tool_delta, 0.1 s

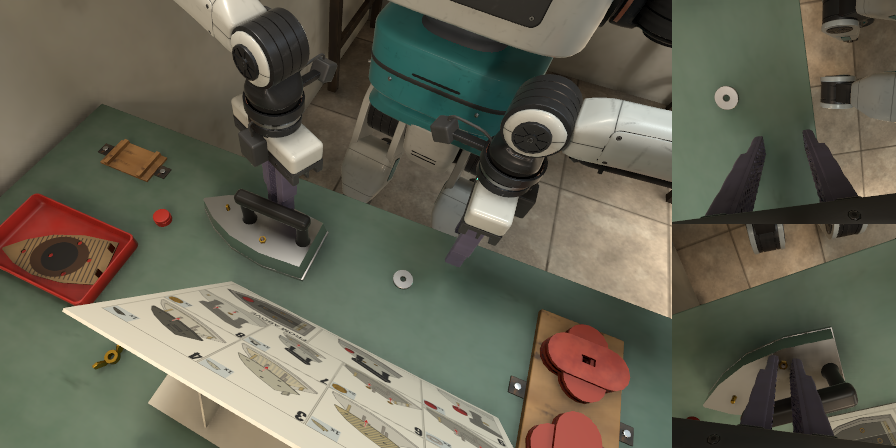R -65 510 348, -4 100 -3, 64 0 -76, 15. L 210 527 289, 0 100 0, 41 0 91, 46. Base. Camera 580, 3 86 52, 100 -4 0

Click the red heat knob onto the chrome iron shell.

R499500473500500500500 L500500500 B500500500
